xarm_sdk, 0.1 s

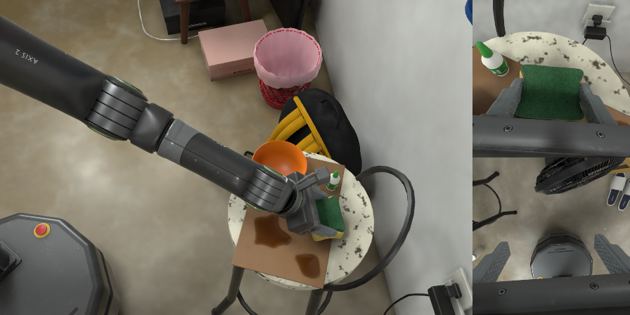R 599 35 936, 0 0 -100, 0 -100 0, 110. L 609 563 682, 46 47 -75, 71 -71 0, 71. Camera 707 150 1588, -31 39 -87, 79 62 -1
right.set_servo_cartesian([598.8, 34.9, 936.4, 179.9, 0.1, 0.0])
right.set_gripper_position(850)
left.set_servo_cartesian([609.1, 563.2, 682.4, -179.9, -41.3, 45.1])
left.set_gripper_position(552)

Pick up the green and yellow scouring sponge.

right.set_servo_cartesian([598.8, 34.9, 936.5, 180.0, 0.0, 0.0])
left.set_servo_cartesian([607.2, 561.7, 688.5, -179.9, -41.2, 45.1])
left.set_gripper_position(541)
